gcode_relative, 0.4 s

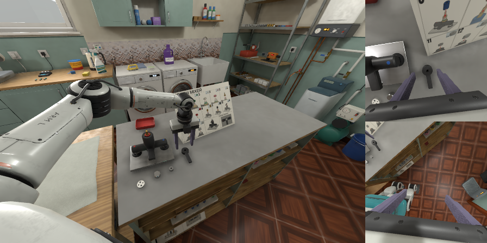R 290 -332 431, 0 0 -100, 0 -100 0, 128. L 558 190 61, 0 0 -100, 65 -76 0, 71. Base. Head 22 38. Camera 150 33 558, 73 30 -61, 38 -93 0

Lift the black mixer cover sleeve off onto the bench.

T2 G91 G1 X-16.9 Y42.4 Z79.2 A0.0 B0.0 C0.0 S74.4
